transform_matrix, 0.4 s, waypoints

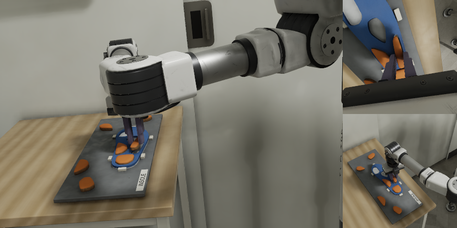R 670 55 48, 0 0 -100, -93 -37 0, 17. Base. Camera -34 846 471, 56 -76 -33, -82 -56 -11
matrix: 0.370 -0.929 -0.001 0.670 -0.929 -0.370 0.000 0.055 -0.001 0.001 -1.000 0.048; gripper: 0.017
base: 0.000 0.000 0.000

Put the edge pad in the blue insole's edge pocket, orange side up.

matrix: 0.362 -0.932 0.008 0.670 -0.932 -0.362 0.000 0.056 0.003 -0.007 -1.000 0.041; gripper: 0.010
